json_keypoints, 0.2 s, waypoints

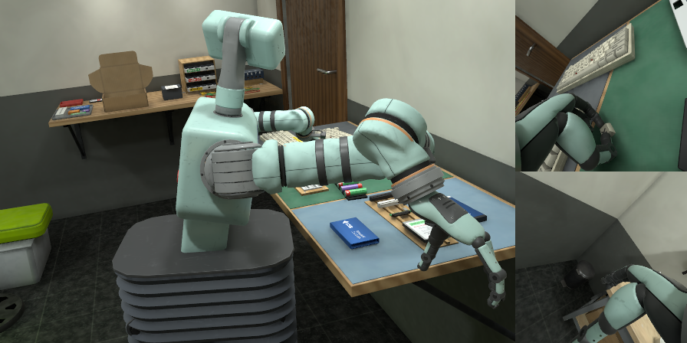R 380 -590 1052, 0 0 -100, 60 -80 0, 81, tips 13 -10 103, 18 89 104, 3 90 105. L 330 548 824, 0 0 -100, -40 -92 0, 5, tips 15 -26 90, 16 -49 92, 5 -37 58. Base. Camera 151 -1114 1413, -2 94 -35, 100 -2 -9
{"right": {"points": [379.3, -589.8, 1172.4, 349.5, -549.5, 1052.4, 409.5, -630.2, 1052.5], "thumb": [12.7, -10.3, 103.3], "index": [17.8, 89.0, 104.3], "middle": [3.4, 89.6, 105.3]}, "left": {"points": [331.0, 548.1, 944.4, 325.6, 536.6, 824.4, 335.4, 559.4, 824.3], "thumb": [15.1, -25.7, 90.3], "index": [15.6, -49.4, 91.7], "middle": [5.4, -36.7, 57.7]}, "base": [0.0, 0.0, 0.000]}

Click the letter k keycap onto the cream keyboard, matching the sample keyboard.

{"right": {"points": [379.5, -589.9, 1172.3, 349.7, -549.5, 1052.2, 409.7, -630.2, 1052.3], "thumb": [12.6, -10.3, 103.3]}, "left": {"points": [330.6, 548.2, 954.6, 326.1, 538.9, 834.6, 334.1, 557.3, 834.6], "thumb": [15.6, -29.7, 88.6], "index": [16.2, -45.6, 89.8], "middle": [5.4, -36.6, 55.6]}}
